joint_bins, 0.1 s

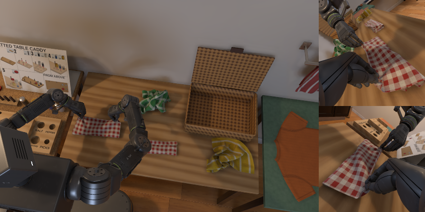R joints 42 20 -53 53 85 -70 -76, 511 -103 59, -13 1 -99, -1 100 1, 0, tips 12 34 105, 18 42 105, 4 41 106, -11 38 102, -23 40 92. L joints 39 23 -54 64 81 -65 -64, 497 88 65, -13 0 -99, -9 100 1, 0, tips 12 -36 106, 19 -43 106, 2 -40 106, -10 -38 102, -23 -40 91. Torso joints 854. Base. Camera -51 -435 1420, 45 6 -89, 15 -99 1

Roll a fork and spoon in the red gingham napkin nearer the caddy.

130 122 128 114 128 129 120 0 128 128 128 128 128 128 128 128 128 128 128 128 128 128 128 129 123 129 117 129 129 121 0 128 128 128 128 128 128 128 128 128 128 128 128 128 128 128 128 128 128 128
